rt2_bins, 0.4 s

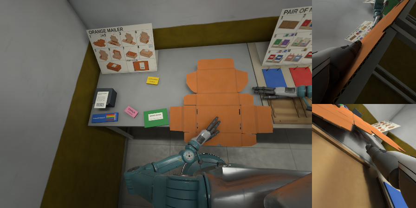R 535 -277 787, 10 31 -94, 30 90 33, 29, tips 55 104 74, 27 143 97, 5 153 102. L 337 84 762, 57 -29 -77, -53 58 -62, 30, tips 54 -104 74, 27 -144 96, 4 -154 101. Base. Camera 149 251 1648, 37 16 -91, 5 -99 -15

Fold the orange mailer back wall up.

0 129 151 128 128 128 128 178 128 128 128 128 128 128 128 128 128 135 128 128 128 96 128 180 128 128 129 127 128 128 128 130 129 128 128 128
